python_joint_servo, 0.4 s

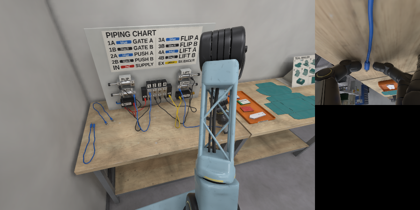R joints 17 34 -24 117 -29 24 16, 495 -462 9, -11 -43 -89, 91 -41 9, 26, tips 0 -26 158, 30 125 157, 0 23 160, -30 125 157. Torso joints 469. Base. Head -16 40. Camera 22 179 751, 74 -21 -64, -28 -96 0
arm.servo_j([0.297, 0.601, -0.414, 2.037, -0.512, 0.415, 0.282])
arm.gripper.move(0.026)
arm.move_thumb(0.000, -0.026, 0.158)
arm.move_index(0.030, 0.125, 0.157)
arm.move_middle(0.000, 0.023, 0.160)
arm.move_ring(-0.030, 0.125, 0.157)
torso.move(0.469)
base.move(0.000, 0.000, 0.000)
head.move(-0.281, 0.698)

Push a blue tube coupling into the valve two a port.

arm.gripper.move(0.013)
arm.move_thumb(0.000, -0.020, 0.158)
arm.move_index(0.030, 0.124, 0.156)
arm.move_middle(0.000, 0.016, 0.160)
